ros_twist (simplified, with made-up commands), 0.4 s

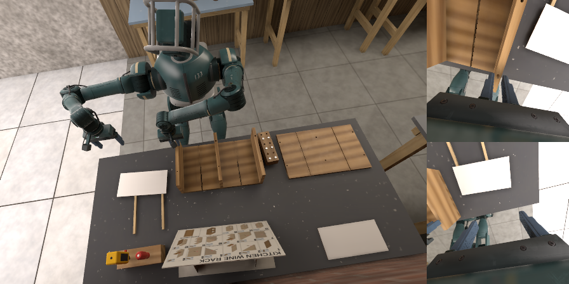R 356 -375 277, -1 1 -100, -1 -100 -1, 89. L 340 -107 161, 0 1 -100, 1 -100 -1, 17. Base. Camera 888 86 1105, -49 -1 -87, 13 99 -8

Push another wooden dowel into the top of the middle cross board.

right_twist: {linear: {x: 0.000, y: 0.000, z: 0.000}, angular: {x: 0.00, y: 0.00, z: 0.00}}
right_gripper: {position: 0.089}
left_twist: {linear: {x: 0.031, y: 0.180, z: 0.065}, angular: {x: 0.00, y: 0.00, z: 0.00}}
left_gripper: {position: 0.017}
cmd_vel: {linear: {x: 0.000, y: 0.000}, angular: {z: 0.000}}
